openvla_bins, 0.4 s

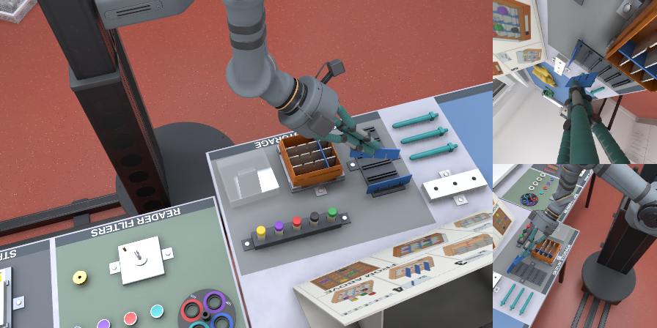R 244 -35 978, 79 40 46, -60 37 71, 2. Camera 924, -6 -54 -84

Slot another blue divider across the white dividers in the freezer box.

96 119 137 133 173 198 1
